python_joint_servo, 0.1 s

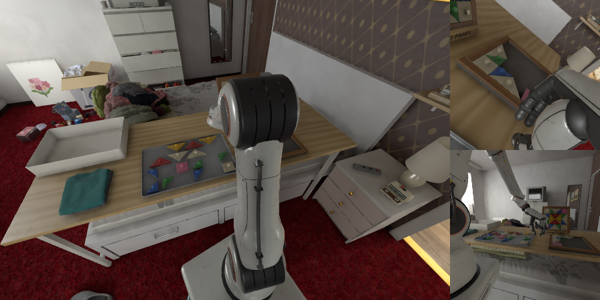R joints 18 14 117 -68 62 96, 503 -290 88, 0 -4 -100, -13 -99 4, 22, tips 21 45 177, 33 88 179, 9 88 178, -14 57 94, -30 56 84. Torso joints 460. Base. Camera 11 115 728, 60 -35 -72, -50 -86 0
arm.servo_j([0.321, 0.248, 2.037, -1.178, 1.078, 1.671])
arm.gripper.move(0.022)
arm.move_thumb(0.021, 0.045, 0.177)
arm.move_index(0.033, 0.088, 0.179)
arm.move_middle(0.009, 0.088, 0.178)
arm.move_ring(-0.014, 0.057, 0.094)
arm.move_little(-0.030, 0.056, 0.084)
torso.move(0.460)
base.move(0.000, 0.000, 0.000)

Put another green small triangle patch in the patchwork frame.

arm.servo_j([0.215, 0.229, 2.060, -1.164, 1.080, 1.668])
arm.move_thumb(0.021, 0.046, 0.177)
arm.move_ring(-0.014, 0.058, 0.093)
arm.move_little(-0.031, 0.056, 0.085)
